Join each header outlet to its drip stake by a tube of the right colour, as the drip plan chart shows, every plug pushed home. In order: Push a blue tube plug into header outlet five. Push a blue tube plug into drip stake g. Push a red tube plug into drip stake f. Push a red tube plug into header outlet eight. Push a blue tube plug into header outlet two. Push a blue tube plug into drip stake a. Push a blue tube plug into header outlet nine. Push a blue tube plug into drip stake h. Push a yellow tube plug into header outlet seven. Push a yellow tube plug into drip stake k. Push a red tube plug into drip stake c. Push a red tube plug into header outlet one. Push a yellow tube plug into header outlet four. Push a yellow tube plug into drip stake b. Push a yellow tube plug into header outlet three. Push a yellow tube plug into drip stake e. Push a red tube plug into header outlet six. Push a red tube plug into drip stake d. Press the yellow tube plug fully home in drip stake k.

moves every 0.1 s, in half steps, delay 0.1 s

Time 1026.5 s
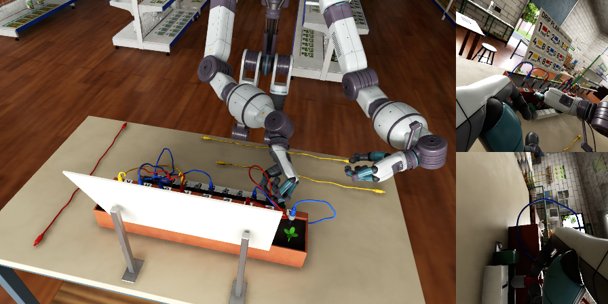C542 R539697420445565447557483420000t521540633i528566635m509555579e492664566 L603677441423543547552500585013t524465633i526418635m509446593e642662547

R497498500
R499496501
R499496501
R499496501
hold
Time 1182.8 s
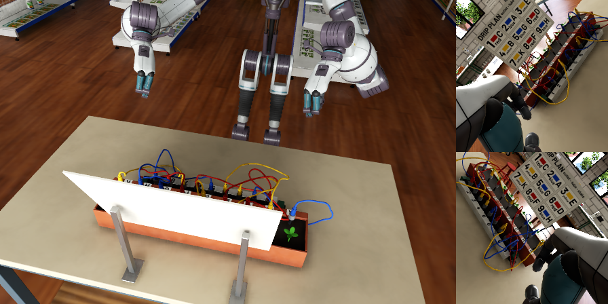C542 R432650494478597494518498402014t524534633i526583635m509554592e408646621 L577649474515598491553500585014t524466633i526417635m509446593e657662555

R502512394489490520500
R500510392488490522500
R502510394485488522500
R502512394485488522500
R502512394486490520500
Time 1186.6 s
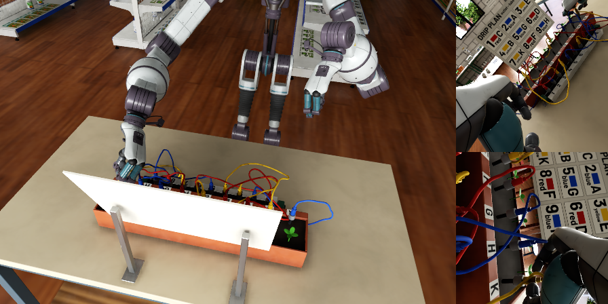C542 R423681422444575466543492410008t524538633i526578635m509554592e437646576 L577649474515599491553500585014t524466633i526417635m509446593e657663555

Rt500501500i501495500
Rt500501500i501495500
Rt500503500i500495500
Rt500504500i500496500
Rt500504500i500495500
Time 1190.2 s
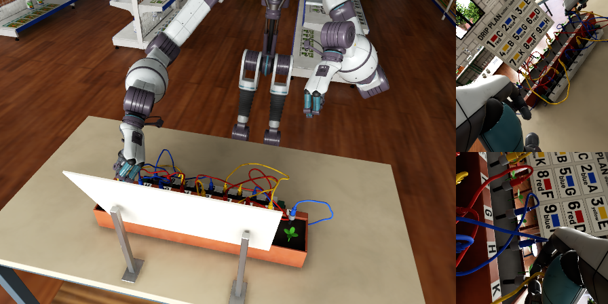C542 R423682423446576464543488411000t522543633i527569636m509556578e437647577 L577649474515598491553500585014t524466633i526417635m509446593e657663554

hold
Rt502511495i502490494
Rt500503499i500497499
Rt500499500i500501500
hold
Rt500499500i500501500
Rt500499500i500501500
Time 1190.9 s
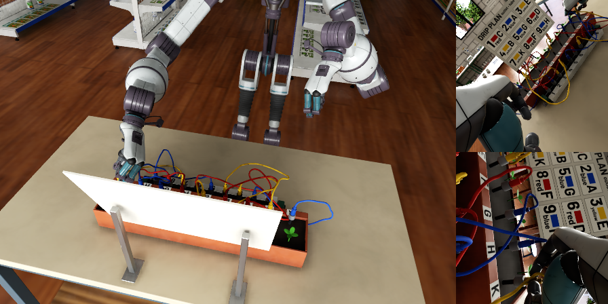C542 R423681422446576464543488411001t523542634i527570637m509556578e437647577 L577649474515598491553500585014t524466633i526417635m509446593e657662555

Rt500496499i500504499
Rt501492500i499510499m500499505
Rt501492500i499511499m500498509
Rt501497500i499506499m500499510
Rt501501500i500501500m500500509
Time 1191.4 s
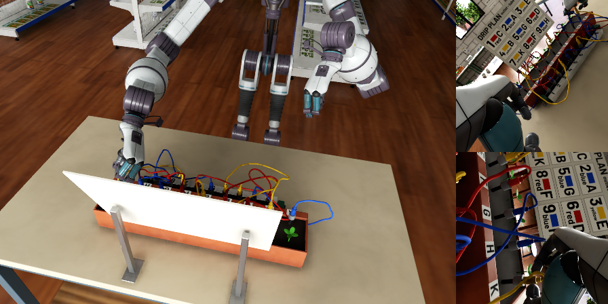C542 R422681422446576464543488411012t523535633i526579636m509555583e437647577 L577649474515598491553500585014t524466633i526417635m509446593e657663555

Rt501503500
Rt500503500i500499500m500500505
R496502499t500502500i500499500
R494502497m499500503
Rm499500503
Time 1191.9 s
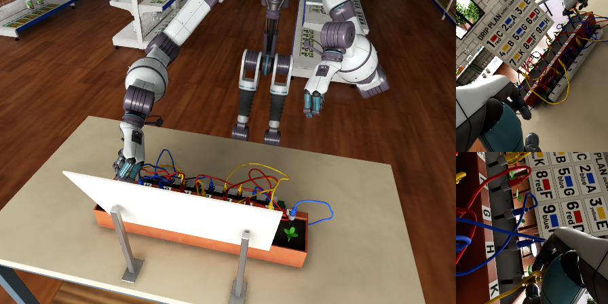C542 R422681422446576464543488411010t524537633i526580635m509554592e437647577 L577649474515598491553500585014t524466633i526417635m509446593e657663555

R499502499
Rm500501502
hold
Rt500501500i500497500m500501500
Rt500504500i500495500m500500499
R499504499i500495500
Rt500504500i501495500
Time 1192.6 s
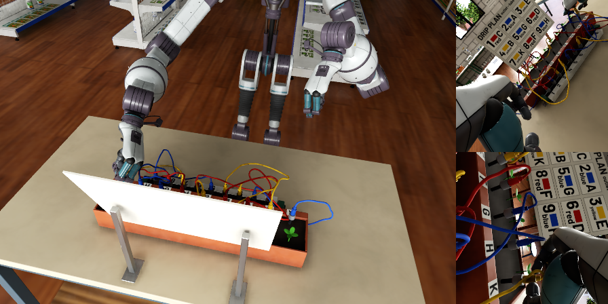C542 R422681422446576464543488411005t524539633i526576636m508554593e437646577 L577649474515599491553500585014t524466633i526417635m509446593e657663555

Rt500503500i501495500
Rt500503500i501495500
Rt500499499i500499499
R499502499t501506497i501493496m500500499
Rt501512494i502487493m501500496
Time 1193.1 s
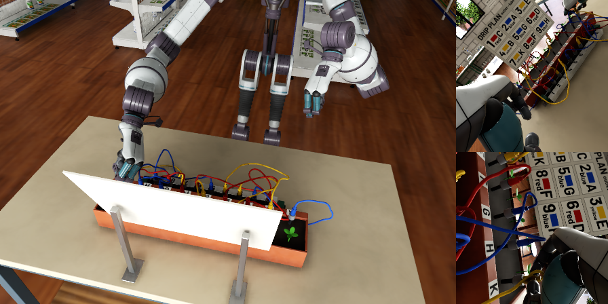C542 R422681422446576464543488411001t524542633i527572636m508554592e437646577 L577649474515599491553500585014t524466633i526417635m509446593e657663555

Rt502515493i503484492
Rm500500496
Rt502515493m500500496
Rm500500496
Rm500500496
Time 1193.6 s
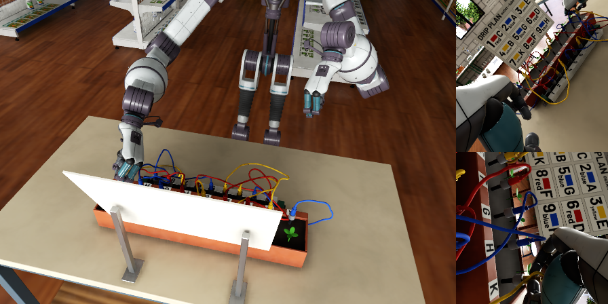C542 R422681422446576464543488411000t524543633i528569635m509554586e437646577 L577649474515598491553500585014t524466633i526417635m509446593e657663555

R500504500
R499514499m500500496
R499520499
R499526499
R497528497m500501498
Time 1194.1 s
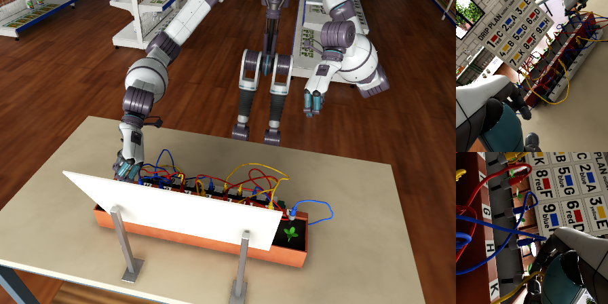C542 R422681422446576463543487411000t523543633i528569635m509554580e437646577 L577649474514598491553500585014t524466633i526417635m509446593e657662555

hold
hold
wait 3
R496524496
R496528496
R496530496
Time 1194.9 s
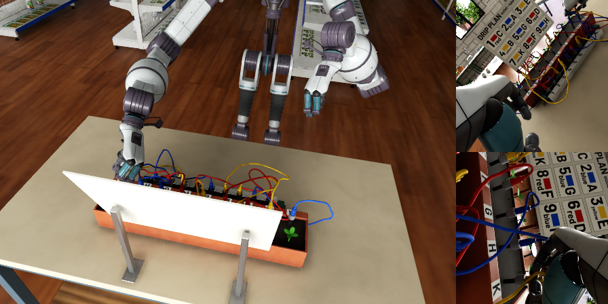C542 R422682422446576463543487411000t522543632i528569635m509555579e437647577 L577649474514599491553500585014t524466633i526417635m509446593e657663555

R496530496
R496530496
hold
R496530496
R496532496
